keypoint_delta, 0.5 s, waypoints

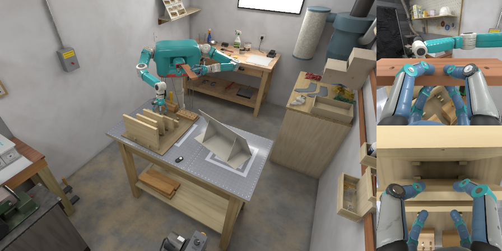R -228 1002 1391, -9 98 -16, -22 13 97, 61, tips 0 -37 123, 37 0 123, 0 37 123, -37 0 123. L 31 755 1609, -95 0 -31, -22 -71 67, 24, tips 0 18 122, 18 0 122, 0 -19 122, -19 0 122. Base. Camera 2123, 0 63 77, 100 0 0

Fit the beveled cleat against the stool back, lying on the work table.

R496540496502499496498501504t500499500i499500500m500500500r500500500 L499500501504511488498490508t500480489i474501484m499528483r527501483 B500500500
